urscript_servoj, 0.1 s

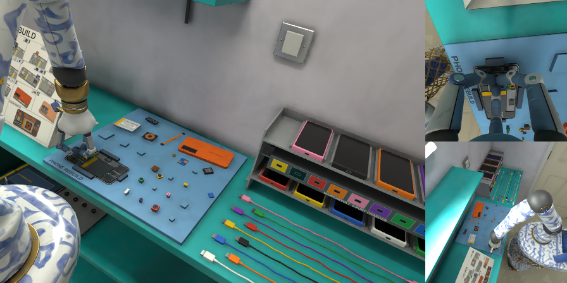R joints -16 29 13 124 -13 28 74, 395 167 820, 0 0 -100, 82 -58 0, 0, tips 0 -8 133, 7 4 133, -6 3 133. Torso joints 504. Base. Camera -34 -390 1375, 76 30 -57, 47 -87 17
servoj([-0.2715, 0.5084, 0.2213, 2.1679, -0.2343, 0.4827, 1.2874])
rq_move(255)
set_thumb([0.000, -0.008, 0.133])
set_index([0.007, 0.004, 0.133])
set_middle([-0.006, 0.003, 0.133])
set_torso([0.504])
set_base([0.000, 0.000, 0.0000])

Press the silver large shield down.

servoj([-0.2700, 0.5054, 0.2231, 2.1675, -0.2322, 0.4875, 1.2847])
set_thumb([0.000, -0.011, 0.132])
set_index([0.007, 0.004, 0.132])
set_middle([-0.006, 0.003, 0.132])
set_base([0.000, 0.000, -0.0001])
